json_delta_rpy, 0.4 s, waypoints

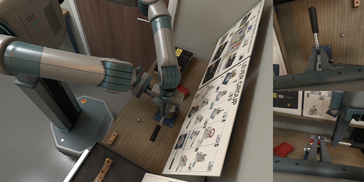R 667 -13 130, 92 -19 -34, -20 -98 0, 10. L 681 -83 128, 9 -9 -99, -97 20 -10, 13. Base. Camera 661 -497 903, -16 54 -83, 96 29 0

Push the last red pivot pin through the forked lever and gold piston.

{"right": {"position": {"x": 3.2, "y": -1.2, "z": 0.7}, "rotation": {"roll": 0.3, "pitch": 0.3, "yaw": 0.0}, "grip": 0.00}, "left": {"position": {"x": -0.2, "y": -0.6, "z": 0.6}, "rotation": {"roll": 0.0, "pitch": -0.2, "yaw": 0.6}, "grip": 0.00}, "base": {"forward": 0.1, "left": 0.1, "turn_left": 0.0}}
